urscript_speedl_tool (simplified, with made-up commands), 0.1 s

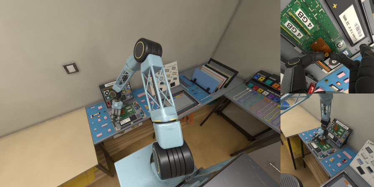R -209 913 603, -2 99 -11, -21 -12 -97, 13, tips 0 -20 158, 30 106 170, 0 17 161, -30 106 170. Base. Camera 936, 0 72 69, 100 0 0

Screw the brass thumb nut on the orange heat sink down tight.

speedl(in_tool([0.006, 0.000, -0.003, 0.02, 0.23, -2.02]), a=5)
rq_move(234)
set_thumb([0.000, 0.000, 0.000])
set_index([0.000, 0.045, -0.031])
set_middle([0.000, 0.000, 0.000])
set_ring([0.000, 0.041, -0.030])
set_base([0.000, 0.000, 0.00])
